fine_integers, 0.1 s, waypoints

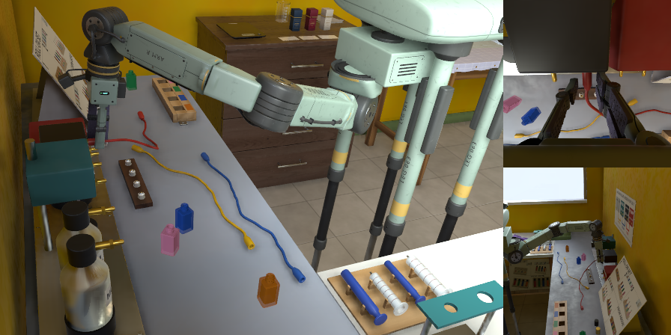R 828 -103 143, 13 -1 -99, -10 -100 -1, 30. Base. Camera 985 868 674, -42 -74 -53, -89 44 9
82827,-10263,14320,31292,-1568,2095,3048,0,0,0

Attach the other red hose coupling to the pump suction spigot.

82627,-10311,14872,31298,-1587,2099,3049,-20,3,-4
